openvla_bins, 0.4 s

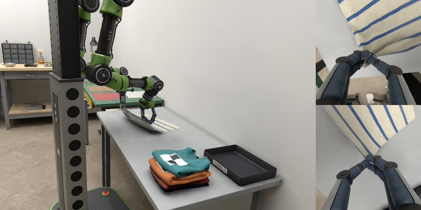R -46 96 1434, 17 90 40, 97 -22 9, 0, tips 0 -5 146, 12 3 148, -12 3 147. L -251 6 1724, -1 95 30, 17 29 -94, 0, tips 0 5 143, 12 -5 146, -12 -6 145. Base. Camera 1372, 5 -96 -27

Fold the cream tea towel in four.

127 129 127 127 128 128 0 128 128 128 128 128 128 128 128 128 127 128 127 128 128 129 0 128 128 128 128 128 128 128 128 128 128 128 128
